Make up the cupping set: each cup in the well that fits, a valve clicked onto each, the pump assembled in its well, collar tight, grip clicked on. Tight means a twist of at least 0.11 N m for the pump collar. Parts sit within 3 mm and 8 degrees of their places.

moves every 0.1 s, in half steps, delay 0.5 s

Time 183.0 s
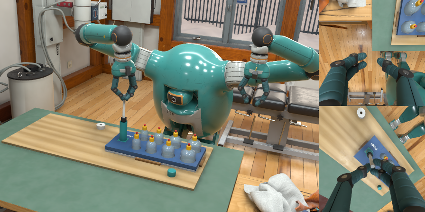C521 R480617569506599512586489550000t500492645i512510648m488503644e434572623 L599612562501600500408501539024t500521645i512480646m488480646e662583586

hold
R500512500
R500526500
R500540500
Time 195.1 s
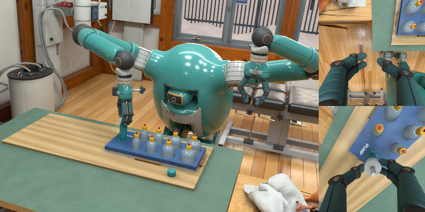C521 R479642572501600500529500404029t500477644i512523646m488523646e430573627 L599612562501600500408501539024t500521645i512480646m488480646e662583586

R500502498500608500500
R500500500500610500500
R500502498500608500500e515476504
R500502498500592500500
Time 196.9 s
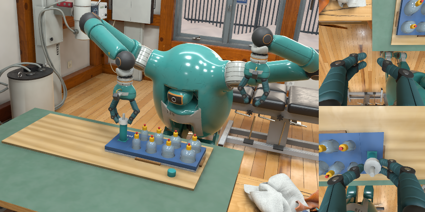C521 R480642571501600501405501531034t500474645i512525646m488525646e437562628 L599612562501600500408501539024t500521645i512480646m488480646e662583586

Ri500501500
R500498500500486500500t500498500
R500498500500462500500i500501500
R500500500500436500500
R500500500500414500500e489516498
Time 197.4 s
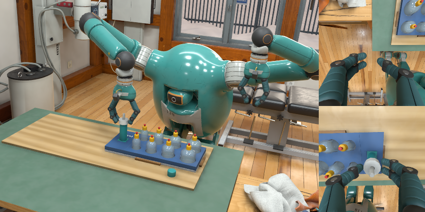C521 R480642572501600501405501531040t500471645i512529646m488529646e437562628 L599612562501600500408501539024t500521645i512480646m488480646e662583586

R500502500500402500500m500501500
R500500500500396500500e489516498
R498500500500396500500
R500500502500398500500
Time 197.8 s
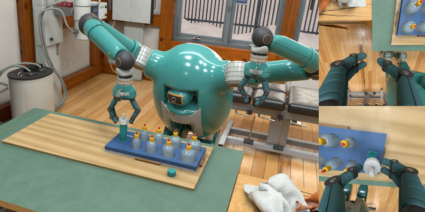C521 R480642572501600501400501504043t500470645i512530646m488529646e435564628 L599612562501600500408501539024t500521645i512480646m488480646e662583586

R500502500500398500500e490516500
R500500500500398500500
R500500500500398500500
R498500500500396500500e492514499
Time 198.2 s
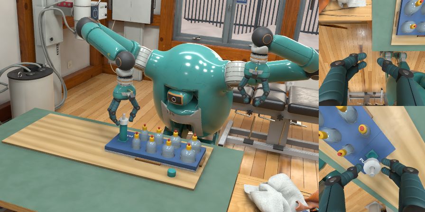C521 R480642572501600501424501435043t500470645i512530646m488530646e433567628 L599612562501600500408501539024t500521645i512480646m488480646e662583586

R498500500500398500500
R500500500500398500500
R500502500500398500500e493516497
R500500498500396500500
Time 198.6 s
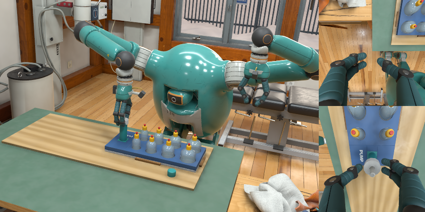C521 R480642572501600500491500400043t500470645i512530646m488530646e431571627 L599612562501600500408501539024t500521645i512480646m488480646e662583586

R500500500500396500500
R500500500500398500500e497512496
R498500498500398500500
R500500498500398500500
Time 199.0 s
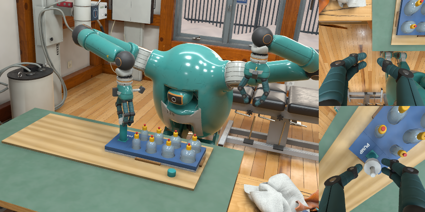C521 R479642572501600500563499422043t500470645i512530646m488530646e429575627 L599612562501600500408501539024t500521645i512480646m488480646e662583586

R502502498500398500500e497510496
R502500500500396500500
R500500500500396500500
R500502500500398500500e497514496
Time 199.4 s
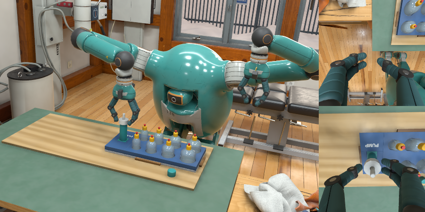C521 R479642572501600500599499489043t500470645i512530646m488530646e428578626 L599612562501600500408501539024t500521645i512480646m488480646e662583586

R500500500498408500500
R502498500498424500500
R500500500500448500500
R500502498500476500500
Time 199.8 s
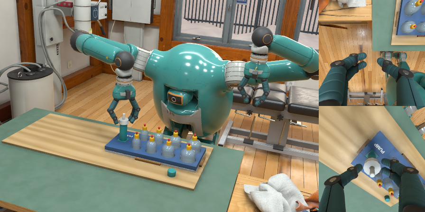C521 R479642571502600501579498562043t500470645i512530646m488530646e427581625 L599612562501600500408501539024t500521645i512480646m488480646e662583586

R500500498
hold
hold
Rt500504500i500495500m500496500
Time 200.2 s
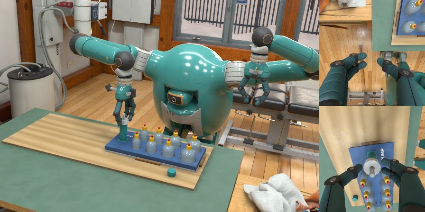C521 R479642571501600500537499593043t500470645i512530646m488530646e427583625 L599612562501600500408501539024t500521645i512480646m488480646e662583586

hold
Rm500496500
Rt500504500i500495500m500496500
Rt500504500i500495500m500496500
Ri500499500m500496500
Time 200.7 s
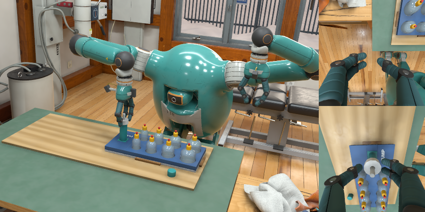C521 R479642571501600500531499595042t500470645i512529646m488529646e427584625 L599612562501600500408501539024t500521645i512480646m488480646e662583586

Rt500505499i500496499
Rt500518493i500485495m500487496
Rt500527488i500477492m500480493
Rt500521492i500482494m500484495
R500500500500514500500t500519493
R500500500500538500500t500518494i500484495m500486496e502490502
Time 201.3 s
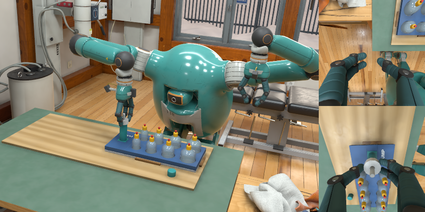C521 R479642571501600500531499595033t500475645i512524647m488524646e427584625 L599612562501600500408501539024t500521645i512480646m488480646e662583586

R500500500500564500500
R500500500500586500500t500517494i500485495
R498500502500598500500m500487496e505484503
R498500502500602500500
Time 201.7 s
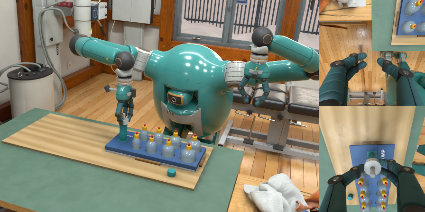C521 R479642571501600500532499595029t500477644i512523646m488523646e427584625 L599612562501600500408501539024t500521645i512480646m488480646e662583586

R500500502500602500500t500520492i500483494m500485495 L500500500
R500500500500602500500t500522492i500481494m500483495e505484503
R500500500500602500500t500523491i500480493m500482494
R500500502500602500500
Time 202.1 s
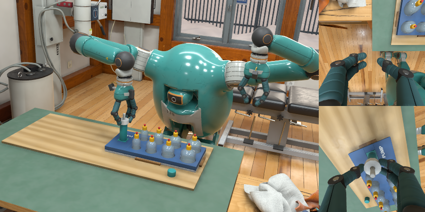C521 R479642571501600500576499565029t500476645i512523646m488523646e428581625 L599612562501600500408501539024t500521645i512480646m488480646e662583586

R500500502500604500500t500522491i500481493m500483494e507484503
R500500500500604500500i500481494
R502500500500602500500e507482503
R502500500500602498500
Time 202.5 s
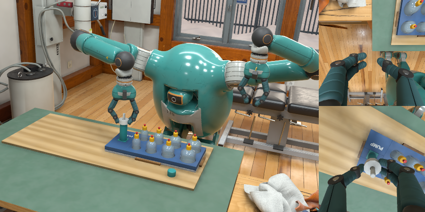C521 R479642571501600500600499494029t500477645i512523646m488523646e428578626 L599612562501600500408501539024t500521645i512480646m488480646e662583586

R500500502500604500500
R500500500500604500500e508486501
R500500500500602500500
R500500500500602500500t500521492i500482494m500484495e509480505
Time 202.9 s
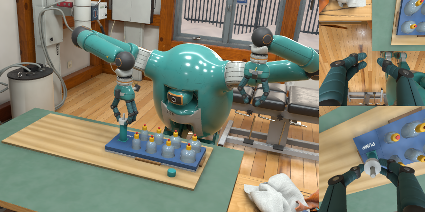C521 R479642572501600500567500426029t500477645i512523646m488523646e430574627 L599612562501600500408501539024t500521645i512480646m488480646e662583586

R502500500500602500500
R502500500500602500500e511480502
R500500500500604500500
R500500500500602500500
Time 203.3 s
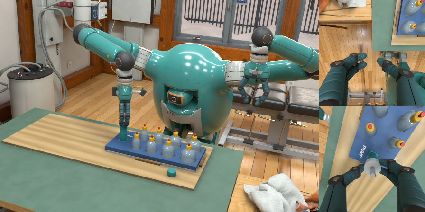C521 R479643572501600500496500400029t500477645i512523646m488523646e431572627 L599612562501600500408501539024t500521645i512480646m488480646e662583586

R500502498500604500500e513478504
R500500498500602500500
R500500500500594500500
R500500500500578500500
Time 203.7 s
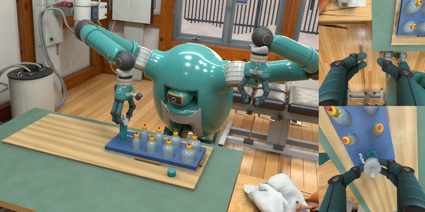C521 R480643572501600501428501431029t500477645i512523646m488523646e433567627 L599612562501600500408501539024t500521645i512480646m488480646e662583586

R500500500500552500500t500518494i500484495m500486496
Rt500514496i500487497m500489497
hold
R500500500500500500500i500488496
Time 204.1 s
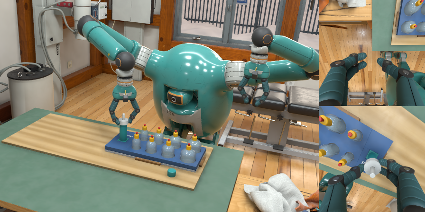C521 R480643571501600501400501491029t500477645i512523646m488523646e435564628 L599612562501600500408501539024t500521645i512480646m488480646e662583586

Rm500490497
hold
Rt500507498i500494499m500495499
Rt500500499i500500501m500499500
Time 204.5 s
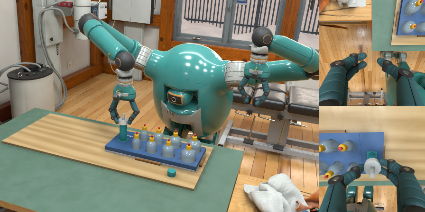C521 R480643571501600501405501531030t500476645i512523647m488523646e436563628 L599612562501600500408501539024t500521645i512480646m488480646e662583586

Rt500498500i500501500m500501500
Rt500497500i500503500m500503500
Rt500497500i500504500m500504500
Rt500495500i500507500m500506500
Rt500497500i500505500m500504500
hold
Rm500501500
hold
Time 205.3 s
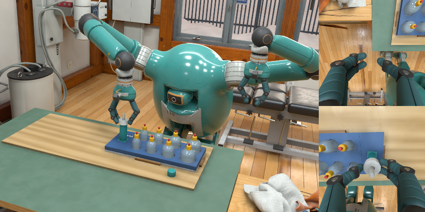C521 R480643571501600501405501531036t500472645i512526647m488526646e436563628 L599612562501600500408501539024t500521645i512480646m488480646e662583586

R500500500500486500500e502498500
R500500500500462500500
R500500500500436500500
R498502500500414500500e489516498
R500500500500402500500
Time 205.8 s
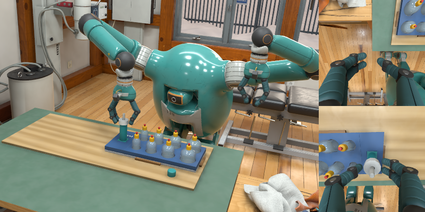C521 R480643571501600501405501531043t500469645i512530647m488529646e436563628 L599612562501600500408501539024t500521645i512480646m488480646e662583586

R500500500500398500500
R500500502500398500500e490516500
R498500502500398500500
R498500500500398500500
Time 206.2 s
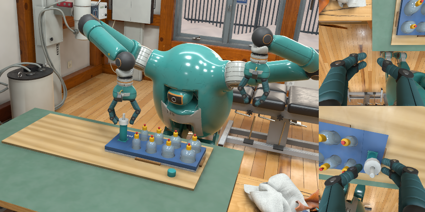C521 R480643571501600501400501504044t500469645i512530647m488530646e435564628 L599612562501600500408501539024t500521645i512480646m488480646e662583586

R500500500500396500500e491516497
R500500500500396500500
R500500500500398500500
R500502500500398500500e493514497
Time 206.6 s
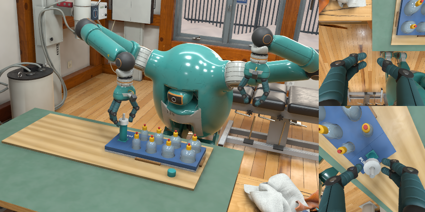C521 R480643572501600500431501428044t500469645i512530647m488530646e432569627 L599612562501600500408501539024t500521645i512480646m488480646e662583586

R498500500500398500500
R500498500500398500500
R500500498500398500500e495514497
R500500498500396500500
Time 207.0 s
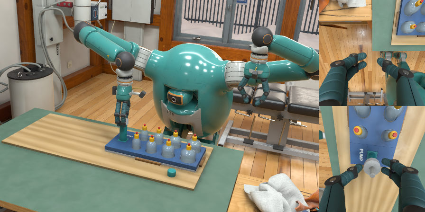C521 R479643572501600500501500400044t500469645i512530647m488530646e430573627 L599612562501600500408501539024t500521645i512480646m488480646e662583586

R500500500500398500500
R500500500500398500500e497512496
R500500498500398500500
R500500498500396500500
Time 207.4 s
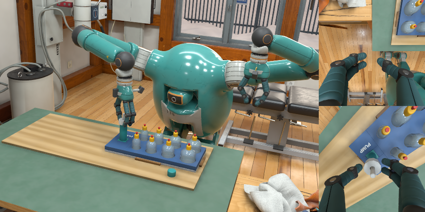C521 R479643572501600500570499429044t500469645i512530647m488530646e429576626 L599612562501600500408501539024t500521645i512480646m488480646e662583586

R500500500500398500500e497512496
R500500500500398500500
R502500500500398500500
R502502500500406500500e499510496
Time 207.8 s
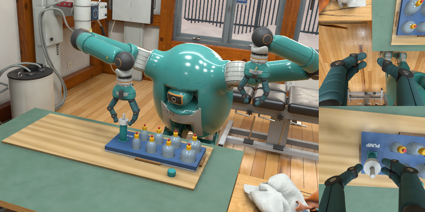C521 R479643571501600500600499498044t500469645i512530647m488530646e428579626 L599612562501600500408501539024t500521645i512480646m488480646e662583586

R500500498498422500500
R500498498498448500500
R500500500500478500500
hold
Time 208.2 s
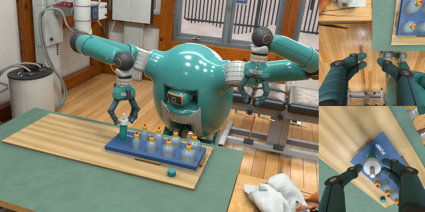C521 R479642571502600500579498561044t500469645i512530647m488530646e427581625 L599612562501600500408501539024t500521645i512480646m488480646e662583586

hold
Rt500504500i500495499m500496500
Ri500494499m500495500
Rt500504500
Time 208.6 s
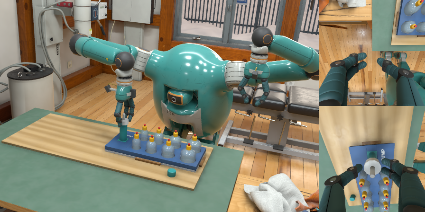C521 R479642571502600500532499595044t500469645i512530647m488530646e427583625 L599612562501600500408501539024t500521645i512480646m488480646e662583586

Rt500504500i500495500m500495500
Rt500504500i500496500m500495500
Rt500505499m500496499
Rt500518494i500486496m500487496
Rt500530486i500477491m500478491
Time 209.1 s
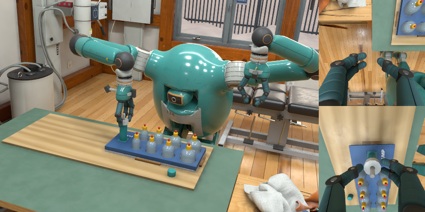C521 R479643571501600500531499595037t500473645i512526646m488526646e427583625 L599612562501600500408501539024t500521645i512480646m488480646e662583586

R500500500500504500500t500528487
R500500500500524500500t500527488i500478492m500478492
R500500500500550500500t500525490i500479493m500479493
R500500500500576500500t500524490i500480493m500480493e503486504
R498500500500594500500t500523491m500481494
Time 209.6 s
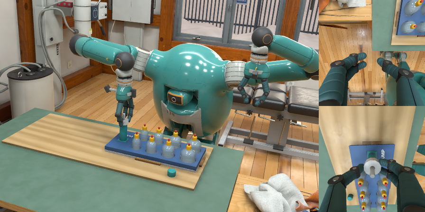C521 R479643571501600500531499595029t500477645i512523646m488523646e427583625 L599612562501600500408501539024t500521645i512480646m488480646e662583586

R498500502500602500500i500481494
R500500502500602500500t500522491e505484503
R500500500500604500500
R500500500500604500500i500482494m500482494
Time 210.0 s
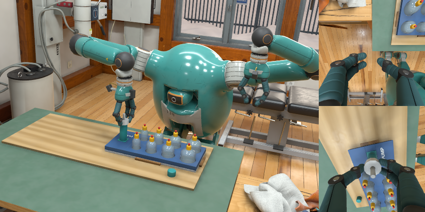C521 R479643571501600500562499578029t500477645i512523646m488523646e427582625 L599612562501600500408501539024t500521645i512480646m488480646e662583586

R500500502500602500500t500521492e505484503
R500500502500602500500
R500500500500604500500m500483494e507482503
R500500500502602500500
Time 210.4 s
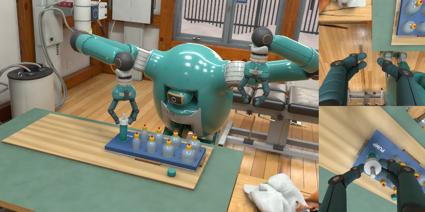C521 R479643571501600500597499523029t500477645i512523646m488523646e428580626 L599612562501600500408501539024t500521645i512480646m488480646e662583586

R502500500500602500500
R500500502500604500500e507482505
R500500502500602500500
R502500500500602500500
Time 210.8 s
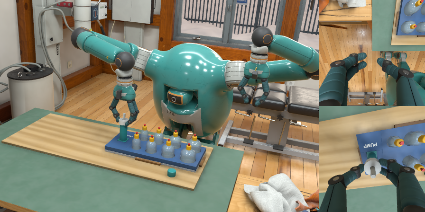C521 R479643572501600500586499449029t500477645i512523646m488523646e429577626 L599612562501600500408501539024t500521645i512480646m488480646e662583586

R502500500500602500500e509482503
R500500500500604500500
R500500500500604500500
R500500498500604500500e511480502
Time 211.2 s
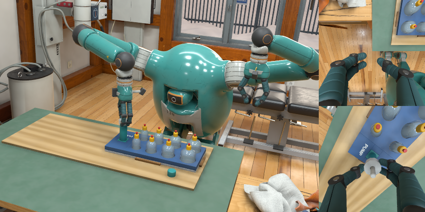C521 R479643572501600501516500401029t500477645i512523646m488523646e430573627 L599612562501600500408501539024t500521645i512480646m488480646e662583586

R502500498500602500500
R502500500500602500500
R500500500500602500500e511480504
R500500500500600500500
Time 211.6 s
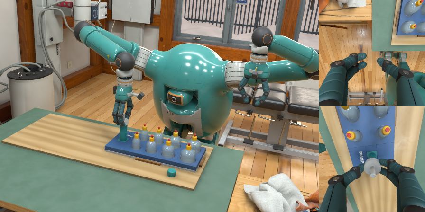C521 R480643572501600501442501418029t500477645i512523646m488523646e432570627 L599612562501600500408501539024t500521645i512480646m488480646e662583586

R500500498500586500500
R500500498500566500500
R500500500500538500500
Re506492501
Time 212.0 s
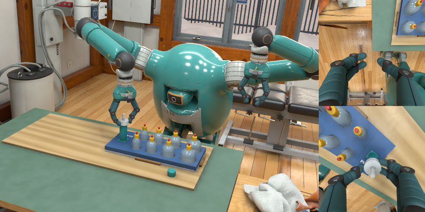C521 R480643572501600501402501481029t500477645i512523646m488523646e435565628 L599612562501600500408501539024t500521645i512480646m488480646e662583586

hold
hold
Rt500516495i500486496m500487497
Rt500505499i500495499m500496499
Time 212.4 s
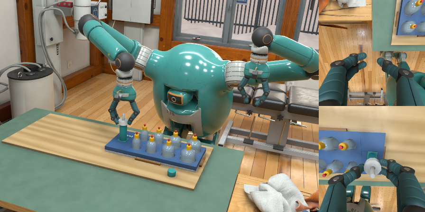C521 R480643571501600501405501530029t500477645i512523646m488523646e436563628 L599612562501600500408501539024t500521645i512480646m488480646e662583586

Rt500499500i500501500m500501500
Rt500498500i500502500m500502500
Rt500497500i500503500m500503500
Rt500497500i500504500m500504500
Rt500495500i500505500m500505500
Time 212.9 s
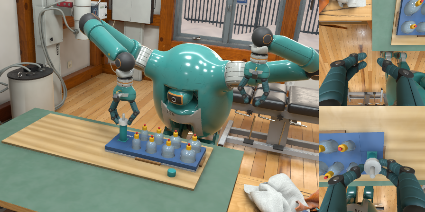C521 R480643571501600501405501531031t500476645i512523646m488523646e437562628 L599612562501600500408501539024t500521645i512480646m488480646e662583586

Rt500497500
Rt500498500i500502500
Rt500499500
R500500500500496500500
R500500500500474500500
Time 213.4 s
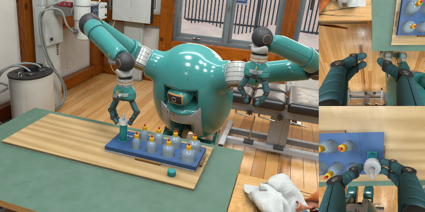C521 R480643571501600501405501531039t500471645i512528647m488527646e437562628 L599612562501600500408501539024t500521645i512480646m488480646e662583586

R500500500500448500500
R500500500500424500500
R500500500500408500500e490514500
R500500502500400500500
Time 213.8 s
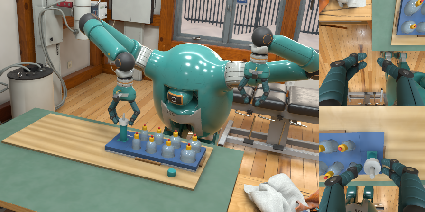C521 R480643571501600501405501530043t500469645i512530647m488530647e437562628 L599612562501600500408501539024t500521645i512480646m488480646e662583586

R500500502500396500500
R498500500500396500500e488520498
R498500500500398500500
R500500500500398500500e492514499
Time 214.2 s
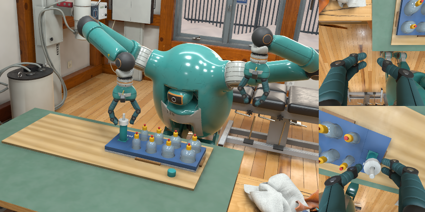C521 R480643571501600501403501478044t500469645i512530647m488530647e435566627 L599612562501600500408501539024t500521645i512480646m488480646e662583586

R500502500500398500500
R500500500500396500500
R500500500500398500500e493514497
R500500500500398500500
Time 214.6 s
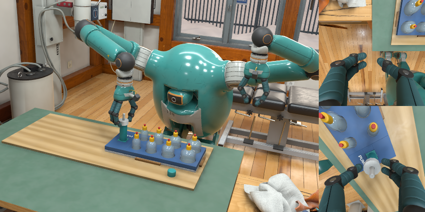C521 R479643572501600500438501421044t500469645i512530647m488530647e432569627 L599612562501600500408501539024t500521645i512480646m488480646e662583586

R500500500500398500500
R498500500502396500500e495514497
R498500498500398500500
R502500498500398500500
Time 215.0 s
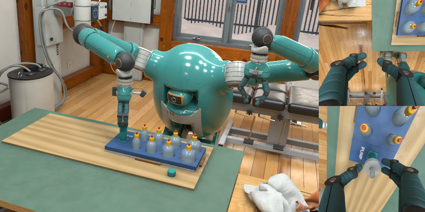C521 R479643572501600500520500402044t500469645i512530647m488530647e430573627 L599612562501600500408501539024t500521645i512480646m488480646e662583586

R500500500500398500500e497512496
R500500500500398500500
R500500498500398500500
R500500498500398500500e497512496
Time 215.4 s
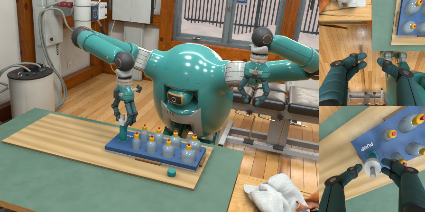C521 R479643572501600501577500436044t500469645i512530647m488530647e429576626 L599612562501600500408501539024t500521645i512480646m488480646e662583586

R500500498500396500500
R502500500500396500500e498508498
R502500500500400500500
R502498500500416500500
